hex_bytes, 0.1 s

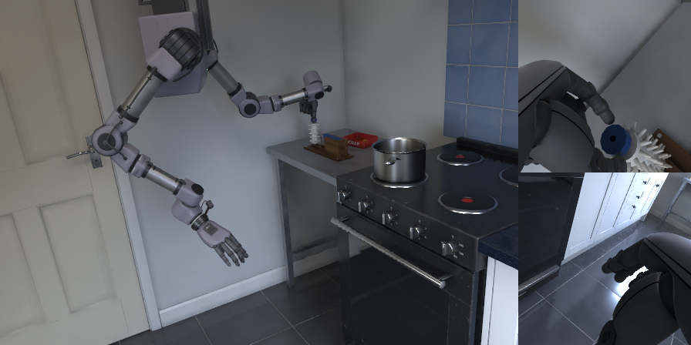R -164 719 1264, 31 95 10, 68 -15 -72, 96, tips 15 -12 123, 26 105 124, 5 106 125, -16 106 122, -40 102 103. L 213 472 2067, 1 100 -1, 15 -1 -99, 21, tips 15 -21 124, 23 -71 126, 5 -44 74, -11 -40 66, -27 -38 59. Camera 1476, -3 33 94, 99 10 0

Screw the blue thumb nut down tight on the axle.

80080080080080080000080080080080080080080080080080080080080080080080080D8087FB81B578C6F800800800800800800800800800800800800800800800
